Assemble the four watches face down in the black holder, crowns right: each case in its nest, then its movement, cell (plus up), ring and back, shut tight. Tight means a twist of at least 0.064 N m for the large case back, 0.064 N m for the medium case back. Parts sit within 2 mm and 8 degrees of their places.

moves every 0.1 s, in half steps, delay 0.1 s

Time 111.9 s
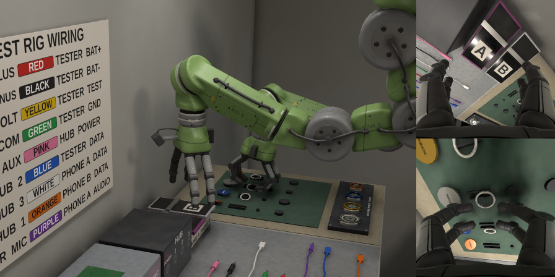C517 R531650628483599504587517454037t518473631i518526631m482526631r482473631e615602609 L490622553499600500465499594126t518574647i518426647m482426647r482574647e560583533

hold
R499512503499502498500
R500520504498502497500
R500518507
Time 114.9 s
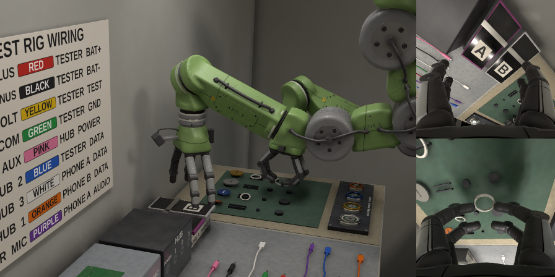C517 R554643614485599494587511452029t518476631i518521631m482516629r482483629e638605603 L490622553499600500465499594126t518574647i518426647m482426647r482574647e560583533

R588500448488498496500
R588504448488500496500t500505498i500492497m500500501r500500501
R588506448489500497500t500504499i500493498m500502501r500498501
R584510450491500496500i500494498
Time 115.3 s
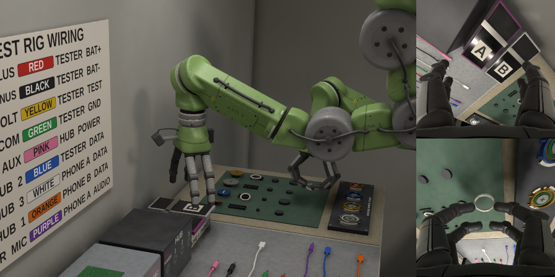C517 R572642602486598487587506452028t518476631i518521632m482514629r482486629e656605600 L490622553499600500465499594126t518574647i518426647m482426647r482574647e560583533

R579512453491500496500i500495498m500502501r500498501
R567514461489500497500m500502501
R552516470491500496500t500503498r500498500
R533516482493500497500
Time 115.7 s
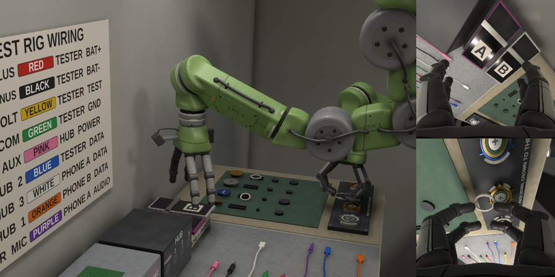C517 R588644593487597481587502451028t518476632i518521632m482516630r482484630e671604599 L490622553499600500465499594126t518574647i518426647m482426647r482574647e560583533

R518516491t500503499m500501500r500499500
R506512499497498499500
Ri500496498
R499502503
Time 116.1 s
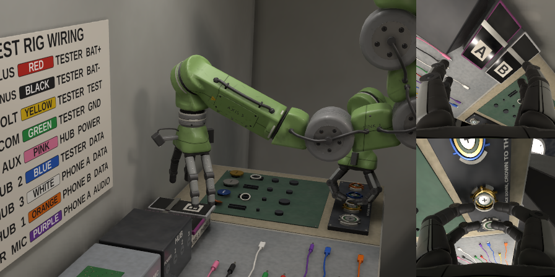C517 R591646591488597479588500452028t518476632i518521632m482517630r482483630e673604599 L490622553499600500465499594126t518574647i518426647m482426647r482574647e560583533

hold
hold
R499506503
R499510503
R501510502
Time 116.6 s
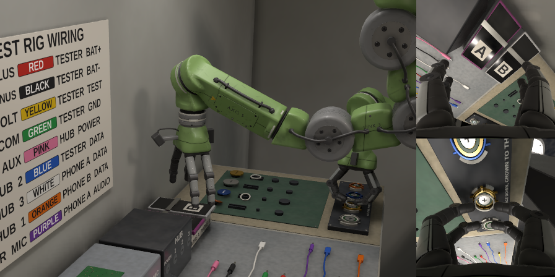C517 R591647590489597478588500452028t518476632i518521632m482517630r482483630e673604599 L490622553499600500465499594126t518574647i518426647m482426647r482574647e560583533

R499508503
R499506503
hold
hold
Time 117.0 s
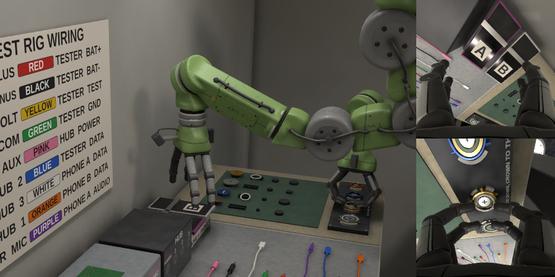C517 R591648590489597478588500452028t518476632i518521632m482517630r482483630e673604599 L490622553499600500465499594126t518574647i518426647m482426647r482574647e560583533

R499504503t500502499i500497499
Rt500501500i500499500
R499504503t500499500i500501500r500499500
Rt500498500i500502500m500502500r500498500
R499498503t500497500i500503500m500503500r500497500
R499494503t500496500i500504500m500504500r500497500
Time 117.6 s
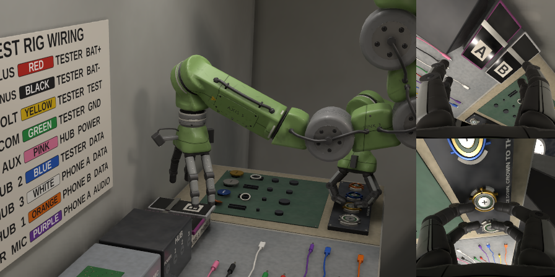C517 R591648590489597479588500452031t518475632i518522632m482518630r482481630e673604599 L490622553499600500465499594126t518574647i518426647m482426647r482574647e560583533

R499494503t500496500i500505500m500507500r500493500
Rt500499499
Rt500501499i500502499m500505500
hold
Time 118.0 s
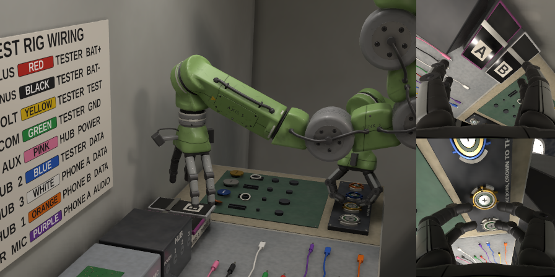C517 R591647590488597479588500452038t518472631i518526632m482525630r482475630e673604599 L490622553499600500465499594126t518574647i518426647m482426647r482574647e560583533

R499502506t500503500i500498499m500499500r500500501
R491496512500498500500m500499500
R481488523503496501500
R467488537504490500500r500501500
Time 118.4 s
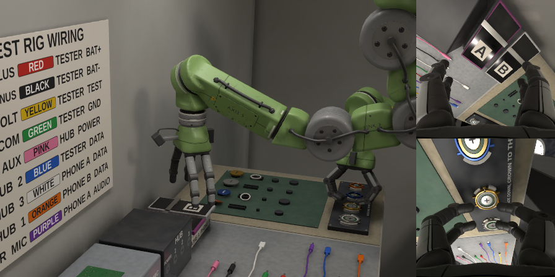C517 R589645592489597479588500453034t518475631i518525631m482525630r482475631e671604599 L490622553499600500465499594126t518574647i518426647m482426647r482574647e560583533

R453490550507486500500
R442492562509484499500
R437496569509484499500
R433498574509484499500
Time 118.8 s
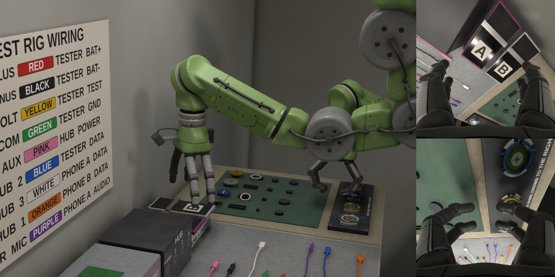C517 R580643602491598483592502462033t518475631i518525631m482525630r482475631e660604599 L490622553499600500465499594126t518574647i518426647m482426647r482574647e560583533

R433500574509484499500
R433500574509482499500
R433502574509482499500
R431504575512484500500
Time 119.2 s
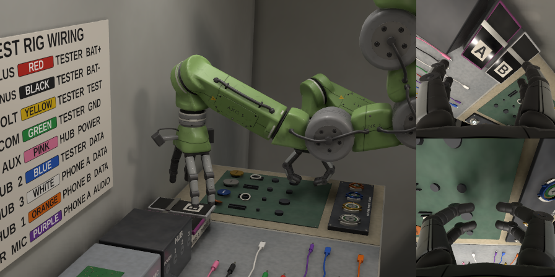C517 R564643620495599488597502476033t518475631i518525631m482525630r482475631e638601605 L490622553499600500465499594126t518574647i518426647m482426647r482574647e560583533

R433508574511484498500
R433510574509482499500
R433512574509482499500
R435514571509484499500
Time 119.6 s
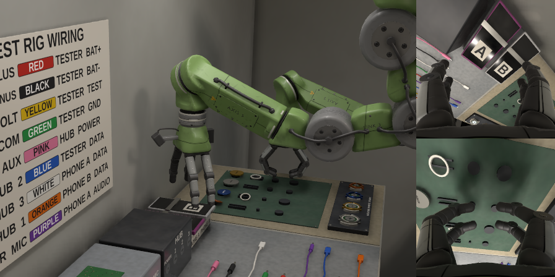C517 R550644635498600493599502489033t518475631i518525631m482525630r482475631e621598612 L490622553499600500465499594126t518574647i518426647m482426647r482574647e560583533

R439516568509484499500
R449520558509484499500
R461522543507486500500
R476522526504492500500
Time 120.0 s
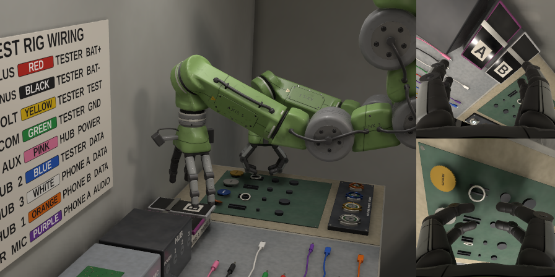C517 R539647647500600498600500500033t518475631i518525631m482525630r482475631e609594618 L490622554499600500465499594126t518574647i518426647m482426647r482574647e560583533

R488518515503496501500
R494512506
hold
hold
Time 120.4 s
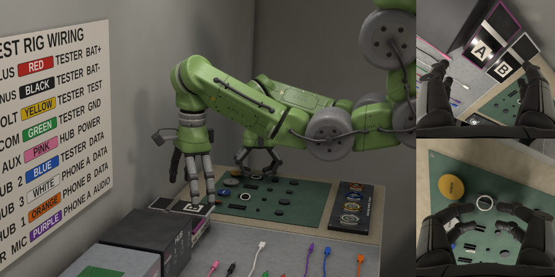C517 R537649649500600500600500502033t518475631i518525631m482525630r482475631e608594619 L490622553499600500465499594126t518574647i518426647m482426647r482574647e560583533

hold
R499512503500498500500
R498520501502498499500
R500520500
R501516502
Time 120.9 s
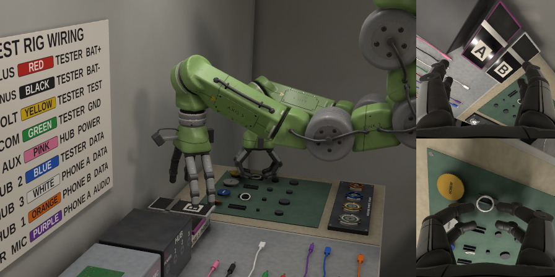C517 R537651649500600500600500503033t518475631i518525631m482525630r482475631e608594619 L490622553499600500465499594126t518574647i518426647m482426647r482574647e560583533

hold
hold
hold
Rt500505500i500495500m500495500r500505500
hold
